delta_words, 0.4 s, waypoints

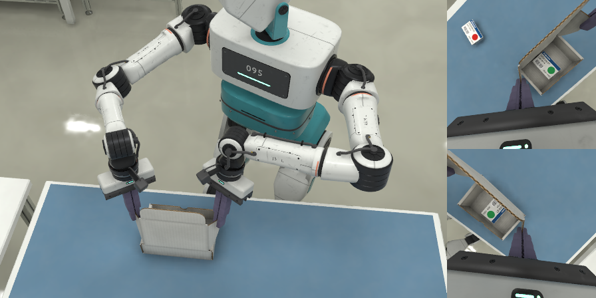R -239 1127 637, 0 99 -13, -88 -6 -46, 2. L -17 1128 615, -15 96 -26, -76 6 64, 2. Base. Camera 1270, 0 80 60, 100 1 0

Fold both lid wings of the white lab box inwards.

R right 12 down 6 away 12 tipnear 5 cw 16 tipright 2 close 2 L left 10 down 5 away 15 tipnear 5 ccw 16 tipleft 3 close 2 B500500500
